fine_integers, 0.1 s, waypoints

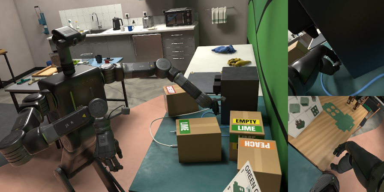R 485 -176 255, -2 34 -94, 56 -78 -30, 32, tips 15 23 124, 24 71 125, 7 70 125, -10 40 66, -21 39 59. L 482 640 61, 12 31 -94, 34 -90 -25, 10, tips 11 -33 124, 21 -58 125, 5 -58 125, -10 -43 56, -22 -42 51. Base. Camera 1104 -635 857, -63 65 -42, 75 64 -13
48529,-17578,25521,-26756,-8157,-1202,3221,1521,2326,12405,2352,7073,12549,652,7022,12536,-1017,4048,6605,-2135,3898,5943,48248,64032,6062,-28036,-4746,-2468,1017,1075,-3286,12403,2115,-5780,12547,545,-5826,12498,-1048,-4336,5617,-2210,-4223,5051,0,0,0

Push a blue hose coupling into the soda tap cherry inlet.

48544,-17615,25507,-26728,-8102,-1241,3214,1517,2346,12403,2350,7071,12567,655,7016,12539,-1004,4069,6615,-2106,3890,5950,49211,64095,6080,-28035,-4824,-2422,0,1767,-6963,10693,2020,-4015,11739,434,-3894,11476,-1068,-4359,5613,-2173,-4223,5038,6,16,-3
